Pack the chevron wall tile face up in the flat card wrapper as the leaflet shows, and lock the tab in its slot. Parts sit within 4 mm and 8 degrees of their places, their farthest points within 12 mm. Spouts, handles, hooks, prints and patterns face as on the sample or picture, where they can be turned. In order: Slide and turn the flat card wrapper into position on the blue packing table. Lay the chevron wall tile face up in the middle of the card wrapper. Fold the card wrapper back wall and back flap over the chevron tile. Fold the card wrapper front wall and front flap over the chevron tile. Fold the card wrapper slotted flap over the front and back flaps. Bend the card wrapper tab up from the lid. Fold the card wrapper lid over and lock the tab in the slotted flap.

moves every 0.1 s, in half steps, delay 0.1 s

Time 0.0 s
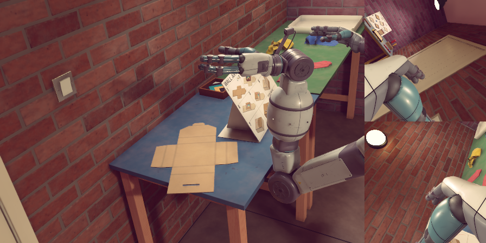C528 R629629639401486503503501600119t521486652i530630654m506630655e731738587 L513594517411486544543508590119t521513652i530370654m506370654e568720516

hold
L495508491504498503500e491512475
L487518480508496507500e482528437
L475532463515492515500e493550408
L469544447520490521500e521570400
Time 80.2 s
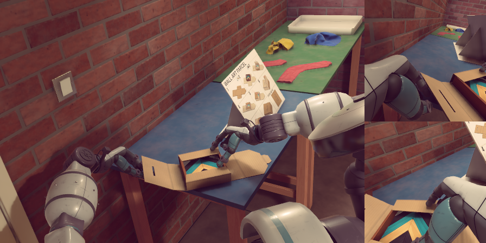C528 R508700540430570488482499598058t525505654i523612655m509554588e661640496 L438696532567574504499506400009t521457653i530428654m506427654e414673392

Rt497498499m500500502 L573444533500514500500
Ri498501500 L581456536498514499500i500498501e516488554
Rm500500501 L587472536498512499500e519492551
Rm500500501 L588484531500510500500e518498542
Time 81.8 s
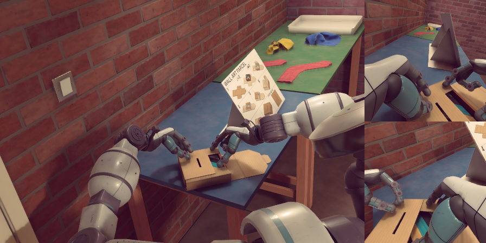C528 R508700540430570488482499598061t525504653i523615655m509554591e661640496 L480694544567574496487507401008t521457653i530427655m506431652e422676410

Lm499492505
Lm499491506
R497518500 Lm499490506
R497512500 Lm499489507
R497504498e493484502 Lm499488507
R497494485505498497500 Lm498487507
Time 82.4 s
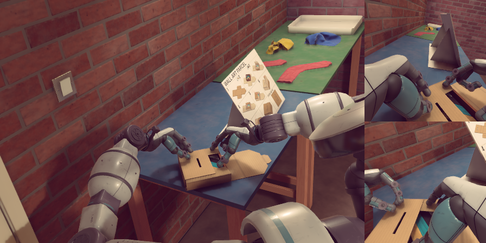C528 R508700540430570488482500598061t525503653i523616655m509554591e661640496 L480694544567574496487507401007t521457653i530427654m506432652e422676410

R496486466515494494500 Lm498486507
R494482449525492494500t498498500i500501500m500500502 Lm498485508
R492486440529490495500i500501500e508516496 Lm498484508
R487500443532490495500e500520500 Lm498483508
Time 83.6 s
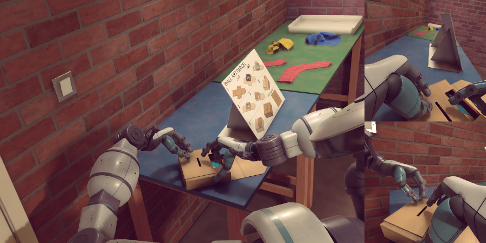C528 R501699525436576510469462587064t521500653i521614655m509554593e657647497 L479693544567574496487507401009t521457653i530427654m506428654e422676410

R498506506
R505502494t500503501
R511500486t500503501
R514496486t500501500
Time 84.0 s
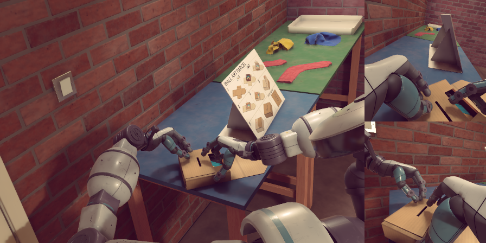C528 R502699524436576510469462587062t522502653i521614655m509554593e657647497 L479693544567574496487507401010t521457653i530427654m506427655e422676410

R512496489
R507498495
R503502502t500499500
hold
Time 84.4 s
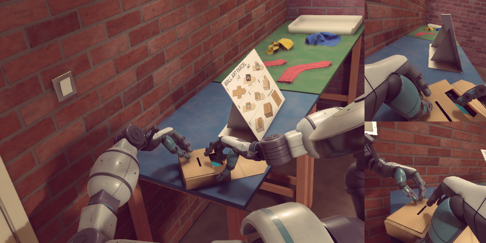C528 R504697521436576510469462587062t522502653i521614655m509554593e660647496 L479693544567574496487507401010t521457653i530427654m506427655e422676410

hold
hold
Lm497481507
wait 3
Lm498482507
Re505528497
Re511554493
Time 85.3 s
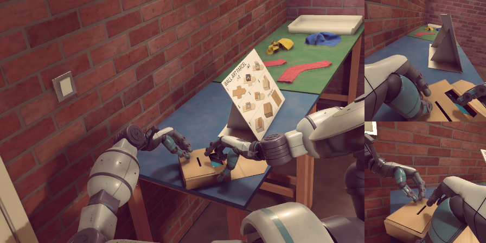C528 R504697522436576510469462587063t521501653i521614655m509554593e661646496 L479693544567574496487507401010t521457653i530427654m506427655e422676410

R501508506e510566490
Re509568489
Re506568487
Re504568485
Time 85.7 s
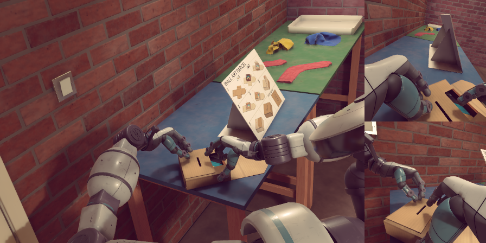C528 R504697522436576510469462587063t521501653i521614655m509554593e663662493 L479693544567574496487507401010t521457653i530427654m506427655e422676410

Re502568484
R499506504e499570482
Re498568480
Re495568481
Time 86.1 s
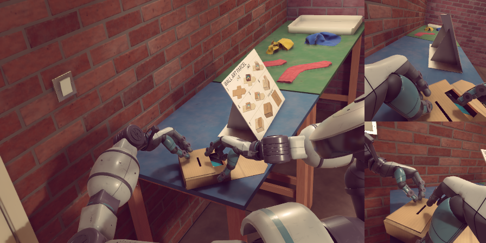C528 R504697522436576510469462587063t521501653i521614655m509554593e663672491 L479693544567574496487507401010t521457653i530427654m506427655e422676410

Re492568478
Re490568477
R499504507500500500500e487566474
R499506504e486568473 Lm498483506
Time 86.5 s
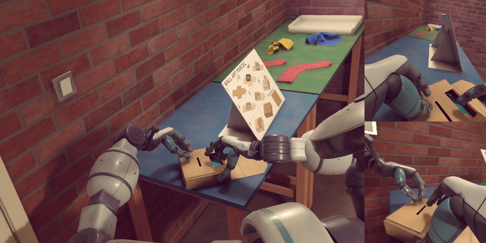C528 R504697522436576510469462587063t521501653i521614655m509554593e661686486 L479693544567574496487507401010t521457653i530427654m506427655e422676410

Re486552479
hold
hold
hold
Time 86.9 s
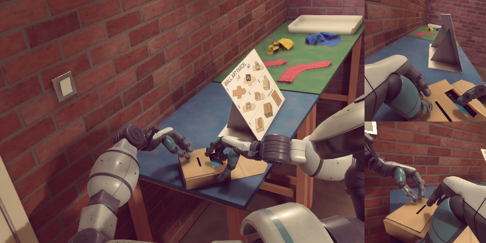C528 R504697522436576510469462587063t521501653i521614655m509554593e659696482 L479693544567574496487507401010t521457653i530427654m506427654e422676410

hold
R494506511
R489510520
R486512527
R488512531497502500500
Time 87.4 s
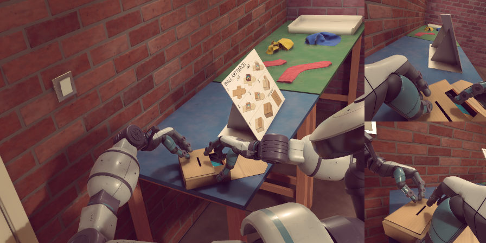C528 R503698524436576510468462587063t521501653i521614655m509554593e658696483 L479693544567574496487507401010t521457653i530427654m506427654e422676410

R490510528
R494508523
R496508512t499503500
R500506503t499505501 Lm497485506
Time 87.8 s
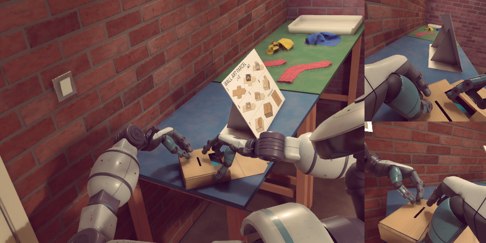C528 R502699528436576509469463588067t522497653i521614655m509554593e656696483 L479693544567574497487507401010t521457653i530427654m506425655e422676410

R513500493502496497500t498507501 Lm497486506
R532490489505490494500
R555474495509484489500t498504500e566440507 Lm498487506
R572464503510476485500t500501500e582410509
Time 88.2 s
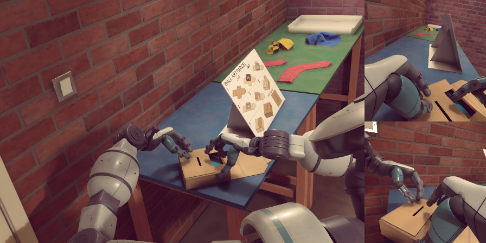C528 R506697525438578508464462585061t521503654i521614655m509554593e659694483 L479693544567574497487507401010t521457653i530427654m505425655e422676410

R577466518509472482500t500498500e586396507
R579478530509470479500t501498500 Lm498487506
R576488540509468479500t501498500
R572494545508470481500
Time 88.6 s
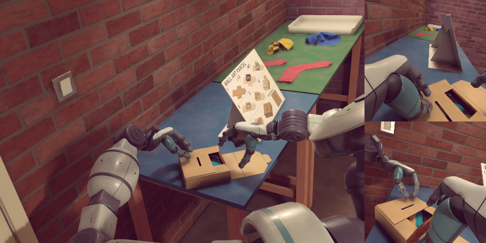C528 R525690530449586503441462571062t521502654i521614655m509554593e680670485 L479693544567574497487507401010t521457653i530427654m506426655e422676410

R558496539507476485500 Lm498488506
R542498531504482488500e525450497
R521500519502490494500e514470498
hold
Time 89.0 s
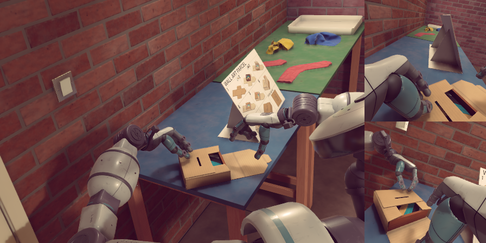C528 R535689535455590501429464561062t521502654i521614655m509554593e685661484 L479693544567574497487507401010t521457653i530427654m506426655e422676410

hold
Lm499488505
R496506502 Lm499489505
R482510493499508502500
R465512480498516503500
R445518464495526506500 Lm498489505
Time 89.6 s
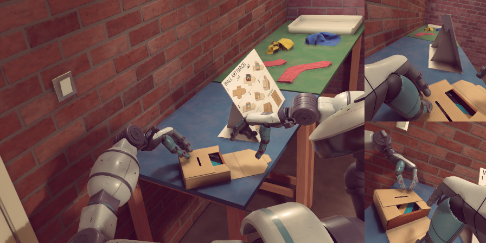C528 R534690535455589501430464562062t522502654i521615655m509554593e685660484 L479693544567574497487507401010t521457653i530427654m506426655e422676410

R427520454495534509500
R415524455497538510500
R410522462497538510500e401584515 Lm498490505
R406526474496538512500e386578514
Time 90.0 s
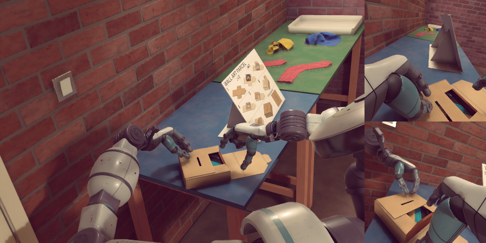C528 R517693525451586510451463578062t522502654i521615655m509554593e668678487 L479693544567574497487507401010t521457653i530427654m506426655e422676410

R404528485496538512500e374574510
R413528497497538510500e379566504 Lm498490504
R430524508498534509500
R454518519498524506500
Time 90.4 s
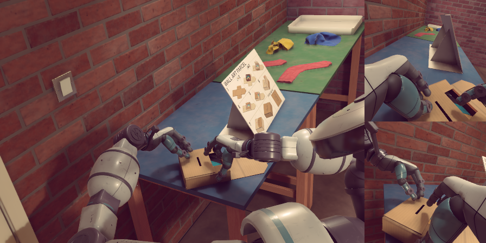C528 R501697522448583519473463589062t522502654i521615655m509554593e649689488 L479693544567574497487507401010t521457653i530427654m506426655e422676410

R474510526499514502500
R488506528500506500500
R493504525 Lm498491505
R495506522t500503500
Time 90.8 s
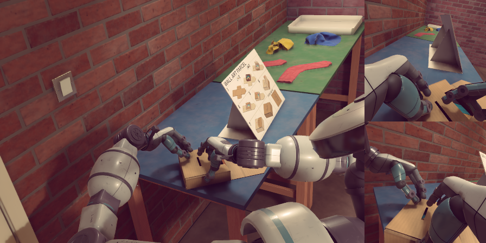C528 R494699526448582524484463592065t521499653i521615655m509554593e639693488 L479693544567574497487507401010t521457653i530427654m506426654e422676410

R497506520t500507501e500494503
Rt500509501e502496501
Rt500511501
R497508507t500512501
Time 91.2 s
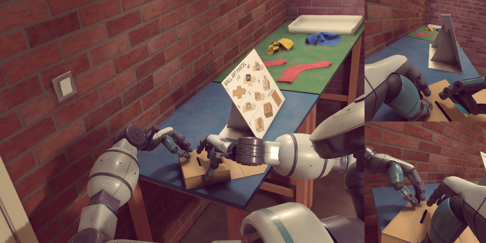C528 R494698528448582524484463592069t522495652i521615655m509554593e639692488 L479693544567574497487508401010t521457653i530427654m505426655e422676410

Rt500512501 Lm499492504
Rt500512501 Lm499493504
Rt500512501
Rt500512501
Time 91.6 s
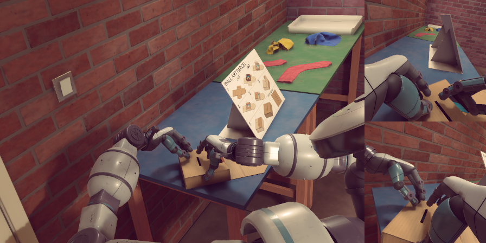C528 R494699528448582524484463592065t521499652i521615655m509554593e639692488 L479693544567574497487508401010t521457653i530427654m506425655e422676410

Lm499494504
Rt501513502
R499504507 Lm499495504
R500504500
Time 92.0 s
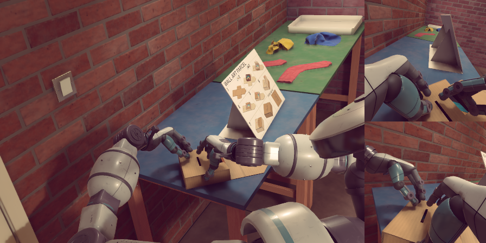C528 R494699528448582524484463592064t521499653i521615655m509554593e639692488 L479693544567574497487508401010t521457653i530427654m506425655e422676410

R505504494t501513501
R514500488501496498500
R531492487504490495500e543482504 Lm499495503
R553480494505480491500t500504500e573460507 Lm499495503
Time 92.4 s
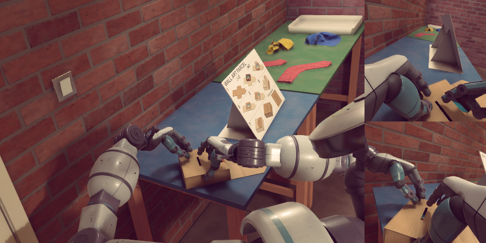C528 R495699526448582524483463591056t522508654i521614655m509554593e640693488 L479693545567574497487508401010t521457653i530427654m506426655e422676410

R573474502503472487500t500501500e597444506
R581474511502468484500t500494500e607434501 Lm498496503
R582478516502466484500t499491499e606430495
R578482527505466484500t499491499e599426492
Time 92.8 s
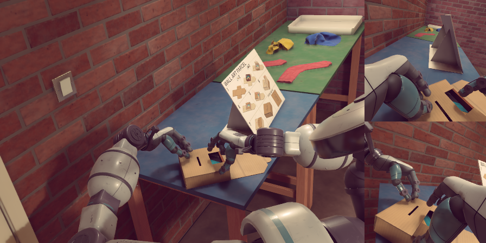C528 R509694525452586519465461585053t522510654i521614655m509554593e658683489 L479693545567574497487508401010t521457653i530427654m506426655e422676410

R575488537505466484500e588426489
R573490546504468485500e580426487
R569492545503470487500t500499500 Lm499497503
R557494538502474488500
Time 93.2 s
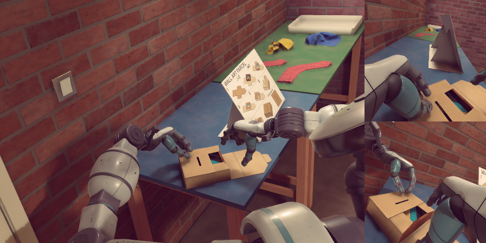C528 R525691531458590512442463573062t521502653i521614655m509554593e676668487 L479693545567574497487508401010t521457653i530427654m506426655e422676410

R537496527501482493500
R518498517
R505502507500498497500 Lm499497503
hold
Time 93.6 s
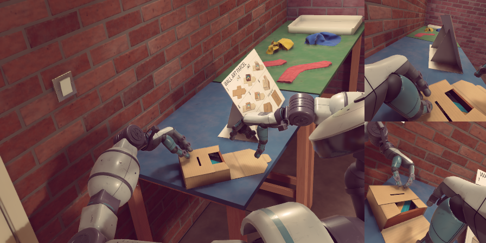C528 R534689537462592509432465564063t521501653i521615655m509554593e683661485 L479693545567574497487508401010t521457653i530427654m506426655e422676410

R498504503
R495504506497500500500t500497500i500503500
R480508512492502501500t500494500i500506500
R461510520486508499500t500492500i500507500 Lm499498503
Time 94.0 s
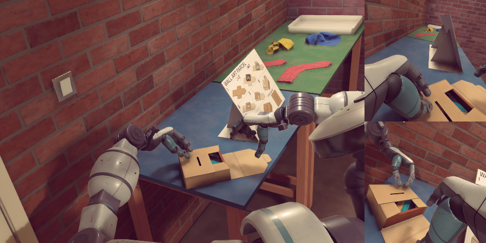C528 R534690537462592508431466564064t521501653i521615655m509554593e683660485 L479693545567574497487508401010t521457653i530427654m506426655e422676410

R439514531476512498500i500505500e430496534
R423516538468516498500e410496539
R417518544467518497500e398496539
R417520544467518497500e394498533
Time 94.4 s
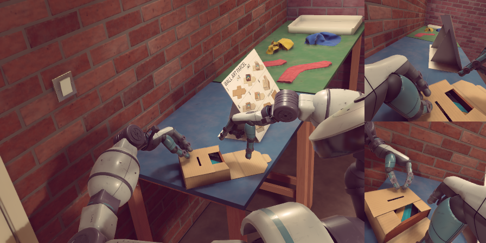C528 R523692542463593496436478574075t521493653i521623655m509554593e669660491 L479693545567574497487508401010t521457653i530427654m506427655e422676410

R418520542467518497500e396498527 Lm499498502
R422522537468516498500e401500521
R435530527473514499500
R451536517480512499500
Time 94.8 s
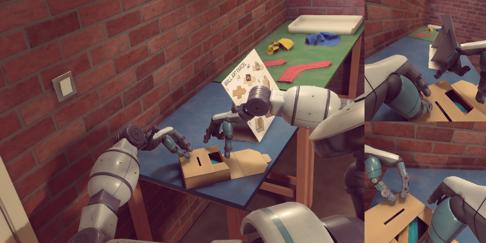C528 R504696550463590475447502585075t521493653i521623655m509554593e643660498 L479693545567574497487508401010t521457653i530427654m506427655e422676410

R473538504490508500500
R491530493
R500518487500502500500
R503510487
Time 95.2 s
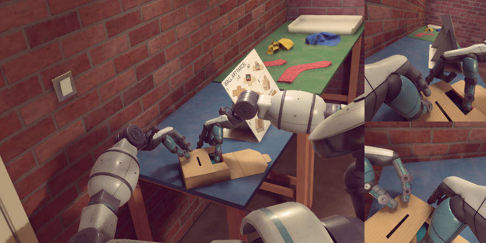C528 R500702549462588471451508587075t521493653i521623655m509554593e639663498 L479693545567574497487508401010t521457653i530427654m506427655e422676410

R502506488
R501506493
Ri500498500
Rt501498499i500497500 Lm499496503
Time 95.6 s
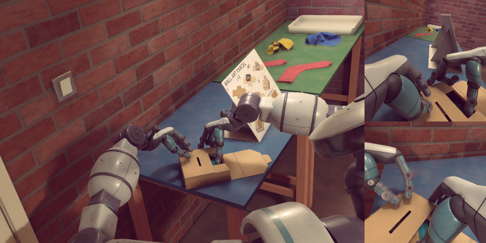C528 R500702547462588471451507587075t521494654i521625654m509554593e641664498 L480693545567574497487508401009t521457653i530427654m506428654e422676410

Rt501500500i501498501
Rt500504501i500495502m500500498
R497502500t500508502i500491503m500499496
Rt500515502i500483504
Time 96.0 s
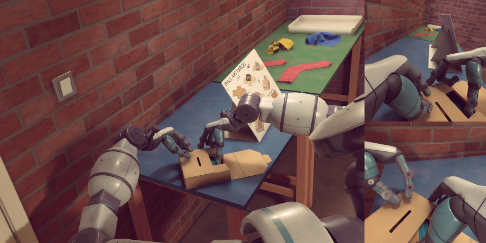C528 R500703547462588471451508587074t521495654i521625654m509554593e641664498 L480693545567574497487508401009t521457653i530427654m506428654e422676410

Rt501525502i501473504m500500496
Rt501529500i502466503m500500496 Lm499495503
Rt501522499m500500496 Lm499493504
Rt501512498i502478499m500500496 Lm499490505
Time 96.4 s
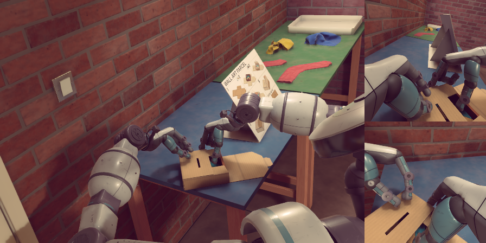C528 R500702547462588471451507587041t522520656i522608658m509554587e640664498 L480694544567574496487507401007t521457653i530427654m506432652e422676410

Rt500502498i501489498m500500496 Lm498488506
Rt499499498i501492497m500500496 Lm498487506
Rt498495499i500498498m500500496 Lm498486506
R500500503t498493499i500501498m500501497 Lm498485507
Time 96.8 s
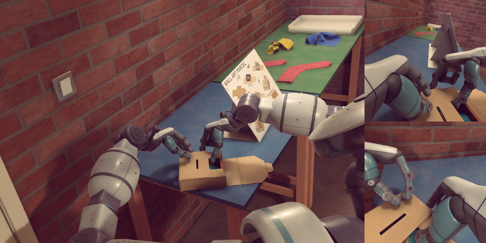C528 R500703547462588471451508587031t523525654i522600657m509554582e640664498 L480694544567574496487507401007t521457653i530427654m506432652e422676410

R499498507m500501498 Lm498484507
R498496516t500486499i500508498m500500509 Lm498483507
R495490522t500485500i499512499 Lm498482507
R499488517t500484500i499514500 Lm498482508
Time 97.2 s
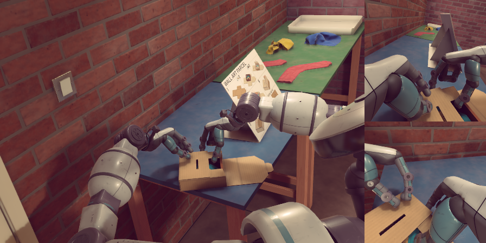C528 R500702548462588471451508587041t521517653i522602655m509554581e640663498 L480694544567574496487507401007t521457653i530427654m506431652e422676410

R499492507t500487500i500512500m500500506 Lm498481508
R499502504t500491500i500507500 Lm498480508
Lm498479508
R499506504 L499506504500500500500m498479508
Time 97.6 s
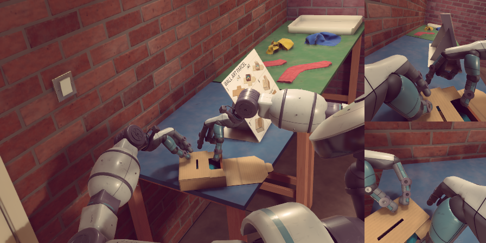C528 R500699549462588471451508587067t521498653i521618655m509554592e639662498 L480694544567574496487506401008t521457653i530427654m506431653e422676410

R499504504 Lm498478508
L499510504m498483506
Lm499491503
Lm499494502
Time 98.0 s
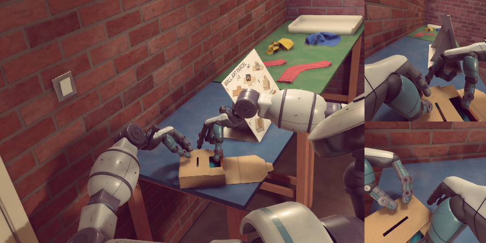C528 R500700550462588471451508587070t521496653i521619655m509554592e639662498 L480693544567574497487507401014t521457653i530427654m505418658e422676410

Lm499496502
R502494501500498500500 L500524500494500501500m499498501
R506480499501496498500 L500536497492500501500m499500500
R528474494508490499500 L498538496m499502500
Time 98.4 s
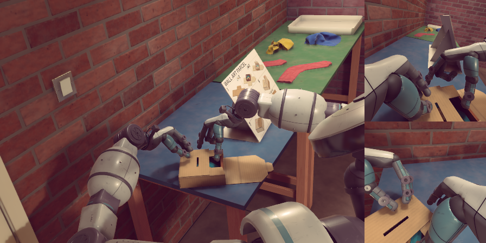C528 R500699550462588471450508587070t521496653i521619655m509554592e639662498 L480693544567574496487507401014t521457653i530427654m505418658e422676410

R555480485513484500500 L498538496m499504500
R577490480517476501500e585498486 Lm499506500
R587494477520472501500e596498479 Lm499508499
R591496475521472499500e597500475 Lm498510499
